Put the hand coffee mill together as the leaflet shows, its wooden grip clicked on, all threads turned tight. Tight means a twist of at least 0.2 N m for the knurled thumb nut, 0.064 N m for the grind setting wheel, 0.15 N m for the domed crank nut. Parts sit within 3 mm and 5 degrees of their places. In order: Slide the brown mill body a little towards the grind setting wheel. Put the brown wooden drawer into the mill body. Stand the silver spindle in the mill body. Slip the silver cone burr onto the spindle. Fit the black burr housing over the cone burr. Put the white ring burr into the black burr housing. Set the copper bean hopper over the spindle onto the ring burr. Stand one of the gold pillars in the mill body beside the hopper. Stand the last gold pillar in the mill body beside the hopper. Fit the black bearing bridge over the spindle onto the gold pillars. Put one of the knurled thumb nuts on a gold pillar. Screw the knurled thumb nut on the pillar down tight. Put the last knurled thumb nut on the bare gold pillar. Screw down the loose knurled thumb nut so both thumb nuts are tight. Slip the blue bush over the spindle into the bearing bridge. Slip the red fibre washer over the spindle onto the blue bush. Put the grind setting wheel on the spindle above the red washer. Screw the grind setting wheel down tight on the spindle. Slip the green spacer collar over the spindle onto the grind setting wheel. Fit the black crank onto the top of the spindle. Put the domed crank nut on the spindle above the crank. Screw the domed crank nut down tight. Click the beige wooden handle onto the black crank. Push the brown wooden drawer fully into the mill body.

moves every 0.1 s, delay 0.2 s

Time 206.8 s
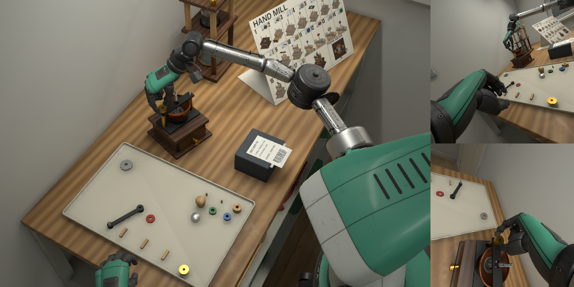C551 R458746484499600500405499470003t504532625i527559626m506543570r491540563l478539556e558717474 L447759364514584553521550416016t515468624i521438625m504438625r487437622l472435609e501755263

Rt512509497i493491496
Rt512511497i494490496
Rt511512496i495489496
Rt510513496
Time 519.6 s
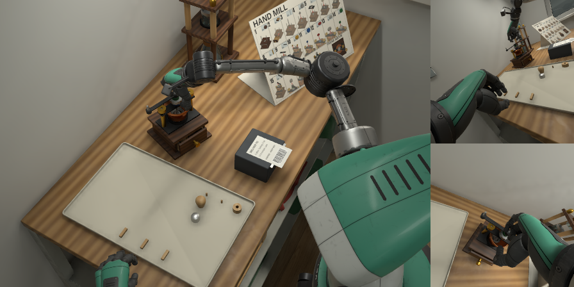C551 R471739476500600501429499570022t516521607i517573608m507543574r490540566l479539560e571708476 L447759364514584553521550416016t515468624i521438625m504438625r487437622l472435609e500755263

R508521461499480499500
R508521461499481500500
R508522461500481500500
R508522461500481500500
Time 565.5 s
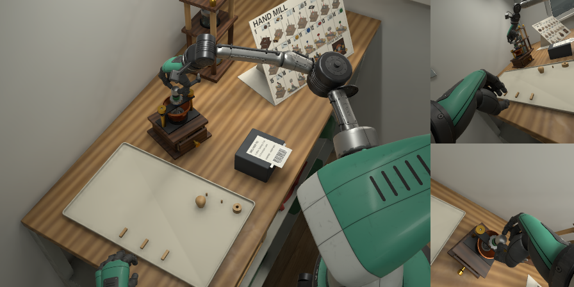C551 R468740493500600499441501581011t517528607i518563609m506544564r490541557l478541552e567704474 L447759364514584553521550416016t515468624i521438625m504438625r487437622l472435609e500756263

R500501499500556500500i502490495m500501499r500502499l500501499e454487472
R500501498500554500500
R500501497500547500500
R500502497500537500500t499504498i501492497
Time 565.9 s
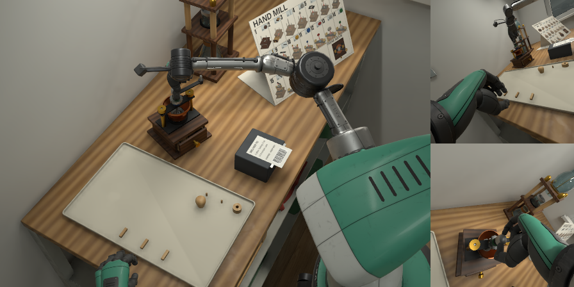C551 R468740493499600500506500600011t517528607i518563609m506545563r490543556l478542551e549699463 L447759364514584553521550416016t515468624i521438625m504438625r487437622l472435609e500755263

R500502498499521499500t500501499i500497499
R500501499499508499500t500499500i500501500r500499500
R500501499t500498500i500501500
R500501499t500497500i500502500
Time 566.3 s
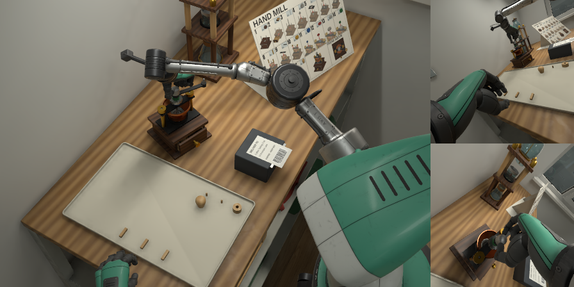C551 R468739493500600500548500588011t517528607i517564609m506545562r490543556l478542551e539701457 L447759364514584553521550416016t515468624i521438625m504438625r487437622l472435609e500755263

Rt500497500i500503500
Rt500495500i499507500m500499502r500500502l500499501
Rt500498500i499507499m500499506r500499504l500498504
Ri500504499m500499508l501497504
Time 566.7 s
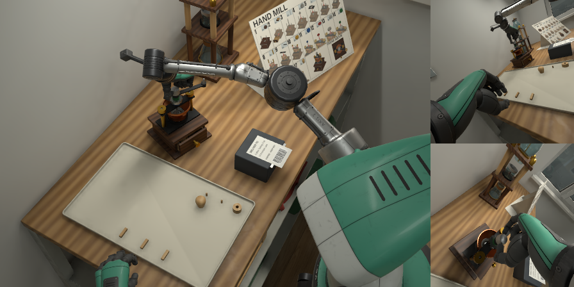C551 R468740492500600500548500588016t517524607i517567609m506545562r490542556l478542551e539701457 L447759364514584553521550416016t515468624i521438625m504438625r487437622l472435609e500755263

Ri500500499m500499507r500499506l501499505
R500499500500498500500m500500506
R500498500500487500500l501500503e513494508
R501497501500473500500i500499500r500500502l500500502
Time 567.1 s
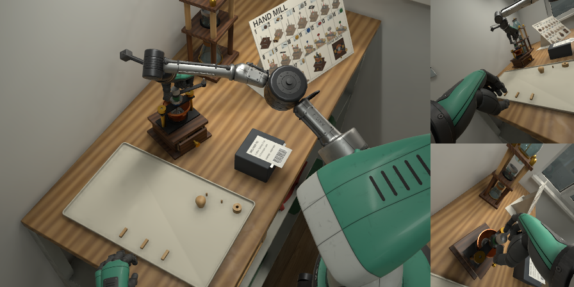C551 R468740492500600500548500588020t517523607i517572608m506543571r490541562l478539556e539701457 L447759364514584553521550416016t515468624i521438625m504438625r487437622l472435609e500755263

R501497502500459500500m500500501r500500502l500500502
R501498502500450500500e546501530
R500499502501446500500r500499501
R500500501501445500500r500499501
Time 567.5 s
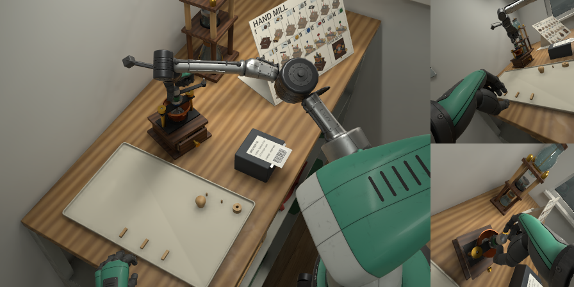C551 R468739493500600499497501600019t517523607i517571608m506544574r490541565l478539559e553699466 L447759364514584553521550416016t515468624i521438625m504438625r487437622l472435609e500756263

R500500501500445500500e538516521
R500500501500445499500
R499499501500445500500
R499500501500444500500
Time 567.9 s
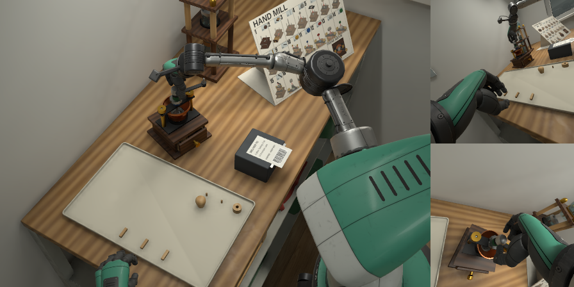C551 R468739493501600500435501576019t517523607i517571608m506544574r490540566l478539559e569705474 L447759364514584553521550416016t515468624i521438625m504438625r487437622l472435609e500756263

R499500501499444500500
R499501500499445500500e485506499
R499501499499445500500
R499500499500446500500
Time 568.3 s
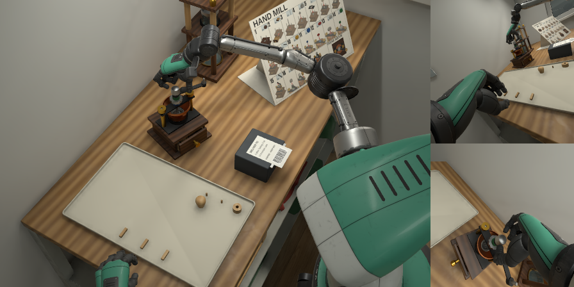C551 R467739493501600500400501507019t517523607i517571608m506544574r490540566l478539559e569711476 L447759364514584553521550416016t515468624i521438625m504438625r487437622l472435609e500756263

R499501499500452500500
R499501498500463500500
R500501498500479500500
R501500499500492500500
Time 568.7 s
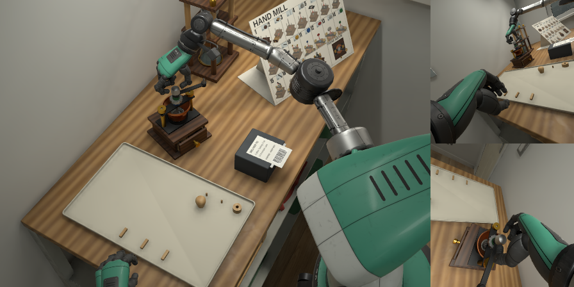C551 R467739493500600500423500437019t517523607i517571608m506544574r490540566l478539559e552711470 L447759364514584553521550416016t515468624i521438625m504438625r487437622l472435609e500755263

hold
hold
Rt500503499i500497500
R500499500500502499500t501505499i501495500
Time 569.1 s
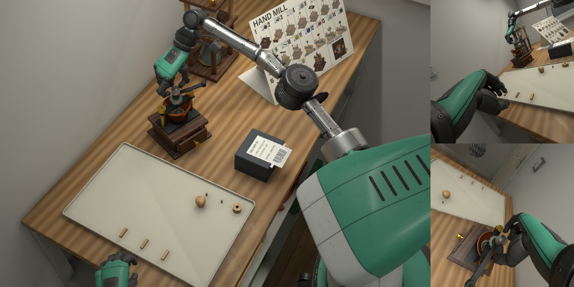C551 R467739493500600500427500431019t517523607i517571608m506544574r490540566l478539559e549711468 L447759364514584553521550416016t515468624i521438625m504438625r487437622l472435609e500755263

R500500501500513500500e519497510
R500501502500526500500t500503500i500495500
R502501502500541501500t499498500i500495500
R502500501500550501500i500499500
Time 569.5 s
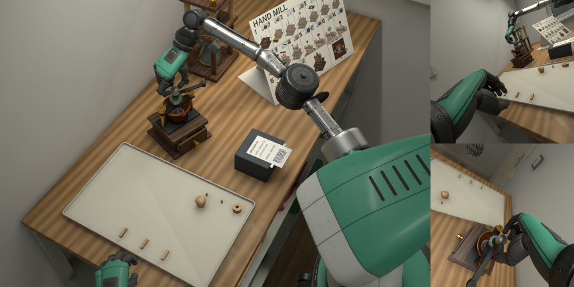C551 R467739493501600500420501440013t518527606i518566608m506544574r490540566l478539559e556710471 L447760364514584553521550416016t515468624i521438625m504438625r487437622l472435609e500756263

R501499500500555501500t500502499i500498498m500500499r500500499
R500499500500556501500t501506498i501495497m500500497r500500497l501500498e525493504
R500498500500555502500t501507498i501493497
R501498499500555502500m500500497r500500497l501500497
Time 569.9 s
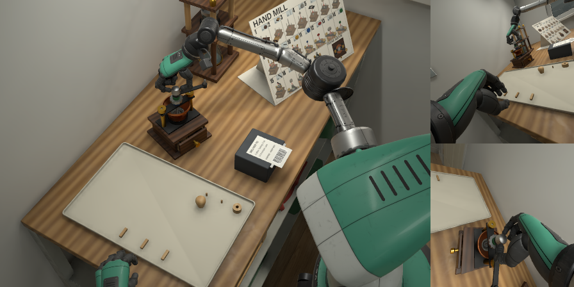C551 R467740493501600500401501516012t517527606i518564607m506544573r490540565l479539559e571710476 L447759364514584553521550416016t515468624i521438625m504438625r487437622l472435609e500756263

R501499499500556501500t501507498i502492497m500500497r500500497
R500499499500556500500m500500497r500500497l500500498e474478485
R500499499500556500500i501491496m500500497r500500497l500500498
R499499498500556500500t501507497m500500497r500500497l500501498
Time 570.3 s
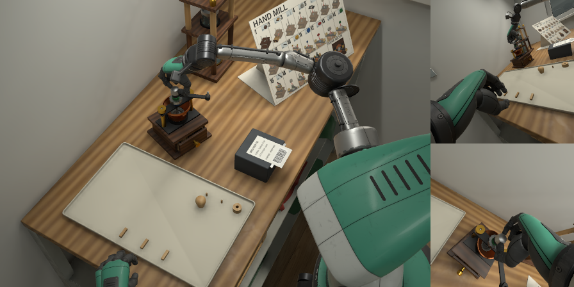C551 R468740493500600499441501580011t517528606i518564608m506544569r490540561l479539556e567704474 L447759364514584553521550416016t515468624i521438625m504438625r487437622l472435609e500755263

R499500498500556500500e452486471
R499500498500555500500m500500497r500501498l500501498
R500500498500548500500
R500501497499537499500t501505497i501493497
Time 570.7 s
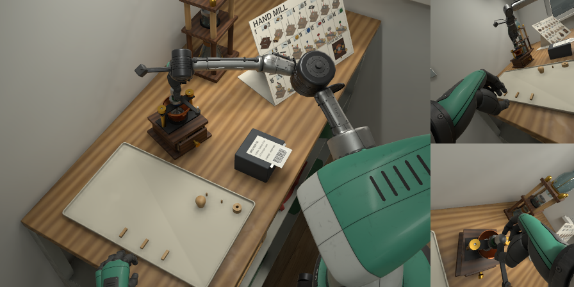C551 R468740493499600500514500599011t517528607i518564608m506544565r490540558l479541553e550698463 L447759364514584553521550416016t515468624i521438625m504438625r487437622l472435609e500755263

R500501498499522499500t500502499i500498499m500500501l500500501
Rt500499500i500501500m500500502r500499501
Rt500498500i500501500
Rt500497500i500502500
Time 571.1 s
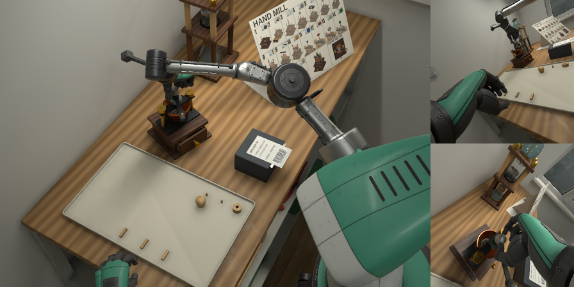C551 R468740493499600501548500588011t516528607i518564608m506544565r491540558l478541553e540700457 L447759364514584553521550416016t515468624i521438625m504438625r487437622l472435609e500755263

Rt500497500i500502500
Rt500495500i499506500m500500501r500500501l500499501
Rt500498500i499504500m500500504r500500503l500500502
Rm500500506l500500503
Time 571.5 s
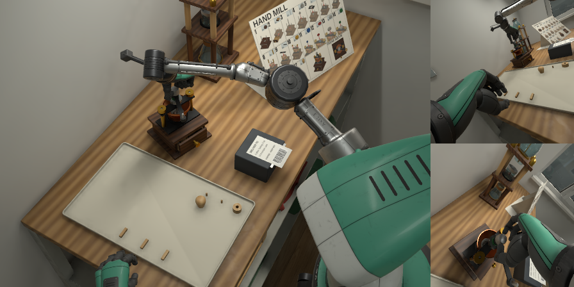C551 R468740492500600500548500588015t516525607i517567608m506544566r491540559l478541553e540700456 L447759364514584553521550416016t515468624i521438625m504438625r487437622l472435609e500756263

Rm500500506r500500502l500500503
R500499500500498500500r500500502
R500498500500487500500m500500502r500500502l500500502
R500496501500474500500r500500502e526492517
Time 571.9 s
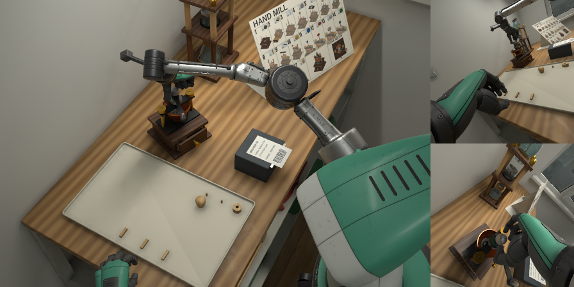C551 R468740492500600500548500588019t516523607i517570608m506543572r491539562l478540557e540700457 L447759364514584553521550416016t515468624i521438625m504438625r487437622l472435609e500756263

R501496502500460500500m500500501r499501503l501499502e539493525
R501498502500450500500e546499529
R501500502500446499500
R500500502500445499500r500500501
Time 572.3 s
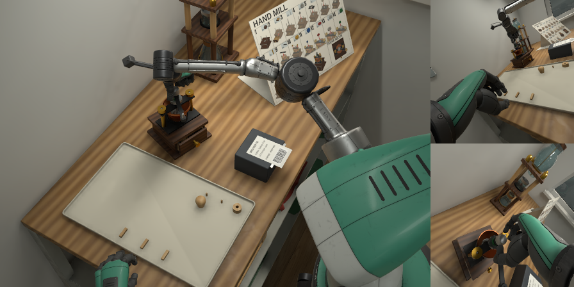C551 R468739493500600500497500600019t516523607i517570608m506543574r490540565l479539559e554698465 L447759364514583553521550416016t515468624i521438625m504438625r487437622l472435609e500756263

R499500501500444500500
R500499501500444500500e531518517
R500499501500445500500
R500499501500445500500
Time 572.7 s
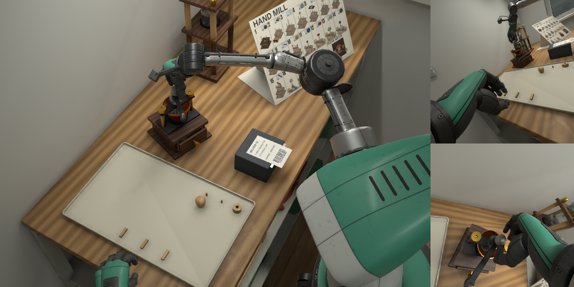C551 R468740493501600500427501569019t516523607i517570608m506543574r490540566l479539559e569705474 L447759364514584553521550416016t515468624i521438625m504438625r487437622l472435609e500756263

R499501501499445500500
R499501501499444500500
R498501500499444500500e473502492
R499501498499446500500
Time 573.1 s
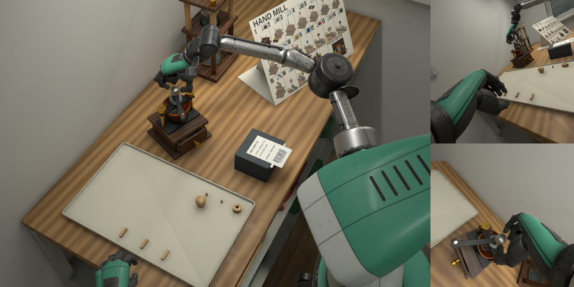C551 R467739493501600500400501498019t516523607i517570608m506543574r490540566l479539559e569710476 L447759364514584553521550416016t515468624i521438625m504438625r487437622l472435609e500755263

R499499498500453500500
R500500498500463500500t501503500i501497500
R500500498500478500500t501505500i501495500
Ri501495500
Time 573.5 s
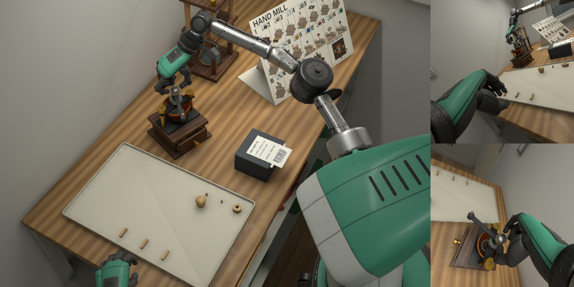C551 R467739493501600500419501441018t516523607i517570608m506543574r490540566l479539559e552710469 L447759364514584553521550416016t515468624i521438625m504438625r487437622l472435609e500756263

Ri500495500
Rt500498499i500495500
Rt500498499i500499499
Rt500502498i501498498m500500499r500500499l500500499
